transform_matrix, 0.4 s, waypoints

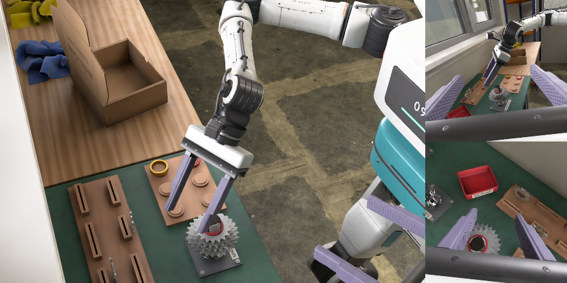R 570 -103 158, 57 27 -77, 46 -89 3, 72. L 398 145 329, 35 -93 -14, -94 -35 -4, 128. Camera 819 542 1099, -29 -62 -73, -91 42 0
right matrix: 0.681 0.457 0.572 0.570 0.368 -0.889 0.271 -0.103 0.633 0.026 -0.774 0.158; gripper: 0.072
left matrix: 0.010 -0.937 0.350 0.398 -0.148 -0.347 -0.926 0.145 0.989 -0.042 -0.142 0.329; gripper: 0.128

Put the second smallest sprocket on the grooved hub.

right matrix: 0.667 0.043 0.744 0.654 0.035 -0.999 0.026 -0.112 0.745 0.008 -0.668 0.122
left matrix: 0.011 -0.937 0.349 0.398 -0.147 -0.347 -0.926 0.145 0.989 -0.041 -0.142 0.329
